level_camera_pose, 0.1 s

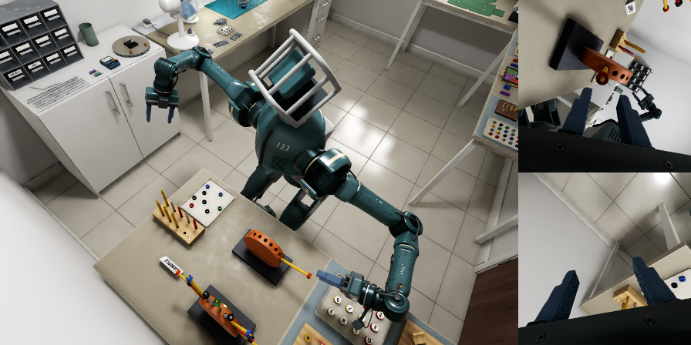R -336 796 809, -27 94 -21, 90 32 28, 67. L 253 876 246, -81 36 47, -41 -91 -1, 32. Base. Camera 1036, 5 81 58, 100 -7 0
R416699452473594479590532528067 L563719312419536547459409499032 B500500500

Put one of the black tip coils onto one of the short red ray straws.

L563716321425547546450414507028
